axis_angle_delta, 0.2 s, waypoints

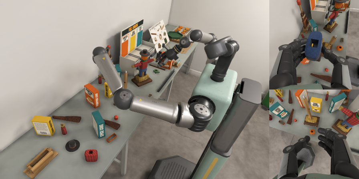R 452 -232 382, 56 26 -79, 36 -93 -5, 22, tips 0 -21 145, 23 19 146, 0 19 146, -23 19 146. L 731 23 400, 28 -70 -66, -96 -24 -14, 38, tips 0 28 144, 23 -26 146, 0 -28 146, -23 -23 146. Base. Camera 75 910 1095, 34 -69 -63, -87 -49 6

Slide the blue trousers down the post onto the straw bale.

right position: -0.1 0.1 0.1; rotation: -0.42 -0.90 0.12 0.2; gripper: 2.3; thumb: 0.0 0.0 0.0; index: 0.0 0.0 0.0; middle: 0.0 0.0 0.0; ring: 0.0 0.0 0.0
left position: -0.3 -1.1 -0.1; rotation: -0.67 -0.38 -0.64 0.2; gripper: 2.3; thumb: 0.0 -1.9 -0.6; index: 0.0 1.1 -0.3; middle: 0.0 1.3 -0.3; ring: 0.0 0.6 -0.1
base: 0.0 0.0 0.0
